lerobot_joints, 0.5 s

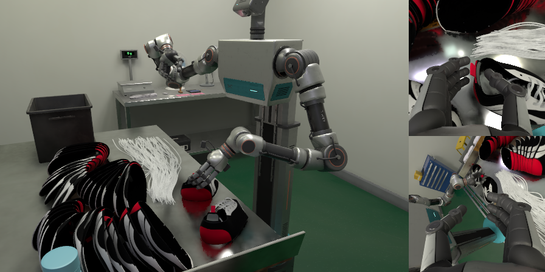R joints 11 65 16 134 -66 76 -69, 349 -230 441, 25 78 -57, 55 -60 -58, 38, tips 0 -29 145, 23 27 147, 0 27 147, -23 27 147. L joints -3 28 -17 123 -155 60 -96, 492 147 88, 67 -34 -66, -54 -83 -12, 27, tips 0 23 145, 23 -21 147, 0 -22 147, -23 -21 147. Torso joints 731. Base. Camera 1072 1010 611, -55 -77 -32, -81 59 -1
{"right_j1.pos": 10.5, "right_j2.pos": 65.1, "right_j3.pos": 16.1, "right_j4.pos": 134.3, "right_j5.pos": -65.8, "right_j6.pos": 76.3, "right_j7.pos": -68.9, "right_grip.pos": 30, "right_thumb_x.pos": 0.0, "right_thumb_y.pos": -28.6, "right_thumb_z.pos": 145.1, "right_index_x.pos": 23.0, "right_index_y.pos": 27.2, "right_index_z.pos": 146.8, "right_middle_x.pos": 0.0, "right_middle_y.pos": 27.1, "right_middle_z.pos": 146.8, "right_ring_x.pos": -23.0, "right_ring_y.pos": 27.0, "right_ring_z.pos": 146.9, "left_j1.pos": -3.1, "left_j2.pos": 28.3, "left_j3.pos": -16.8, "left_j4.pos": 123.1, "left_j5.pos": -154.9, "left_j6.pos": 60.4, "left_j7.pos": -96.1, "left_grip.pos": 22, "left_thumb_x.pos": 0.0, "left_thumb_y.pos": 23.3, "left_thumb_z.pos": 144.6, "left_index_x.pos": 23.0, "left_index_y.pos": -21.1, "left_index_z.pos": 146.5, "left_middle_x.pos": 0.0, "left_middle_y.pos": -21.7, "left_middle_z.pos": 146.6, "left_ring_x.pos": -23.0, "left_ring_y.pos": -21.1, "left_ring_z.pos": 146.8, "t1.pos": 731.4, "forward.pos": 0.0, "left.pos": 0.0, "turn_left.pos": 0.0}

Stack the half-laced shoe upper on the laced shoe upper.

{"right_j1.pos": 10.5, "right_j2.pos": 65.1, "right_j3.pos": 16.1, "right_j4.pos": 134.3, "right_j5.pos": -65.8, "right_j6.pos": 76.3, "right_j7.pos": -68.9, "right_grip.pos": 30, "right_thumb_x.pos": 0.0, "right_thumb_y.pos": -28.2, "right_thumb_z.pos": 145.0, "right_index_x.pos": 23.0, "right_index_y.pos": 26.5, "right_index_z.pos": 146.7, "right_middle_x.pos": 0.0, "right_middle_y.pos": 27.2, "right_middle_z.pos": 146.8, "right_ring_x.pos": -23.0, "right_ring_y.pos": 27.1, "right_ring_z.pos": 146.8, "left_j1.pos": -3.1, "left_j2.pos": 28.4, "left_j3.pos": -16.7, "left_j4.pos": 123.1, "left_j5.pos": -154.9, "left_j6.pos": 60.4, "left_j7.pos": -96.1, "left_grip.pos": 9, "left_thumb_x.pos": 0.0, "left_thumb_y.pos": 16.0, "left_thumb_z.pos": 144.6, "left_index_x.pos": 23.0, "left_index_y.pos": -11.7, "left_index_z.pos": 146.5, "left_middle_x.pos": 0.0, "left_middle_y.pos": -12.3, "left_middle_z.pos": 146.6, "left_ring_x.pos": -23.0, "left_ring_y.pos": -9.8, "left_ring_z.pos": 146.9, "t1.pos": 731.4, "forward.pos": 0.0, "left.pos": 0.0, "turn_left.pos": 0.0}
